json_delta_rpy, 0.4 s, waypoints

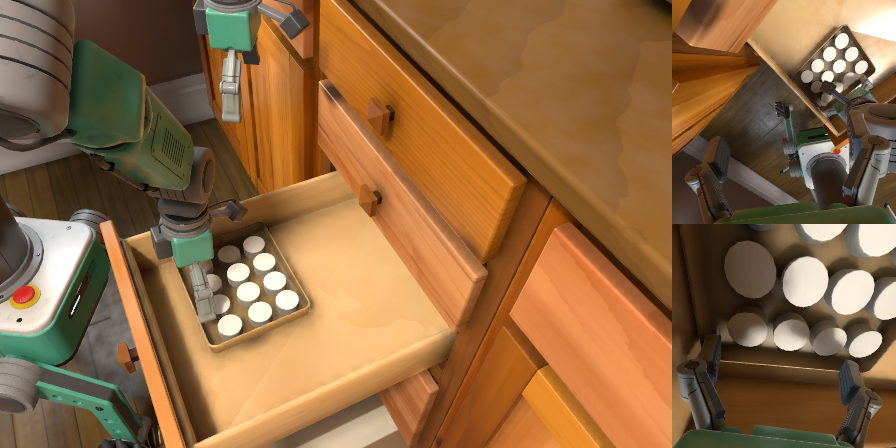R 391 -50 474, -4 -15 -99, 53 -84 11, 116. L 457 117 723, 0 0 -100, 0 -100 0, 116. Camera 623 -512 1188, -3 65 -76, 100 8 4

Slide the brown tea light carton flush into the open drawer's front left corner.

{"right": {"position": {"x": -38.9, "y": -20.6, "z": -0.4}, "rotation": {"roll": -0.7, "pitch": 1.3, "yaw": 0.0}}, "left": {"position": {"x": -0.2, "y": 0.1, "z": 0.5}, "rotation": {"roll": 0.0, "pitch": 0.1, "yaw": 0.0}}}
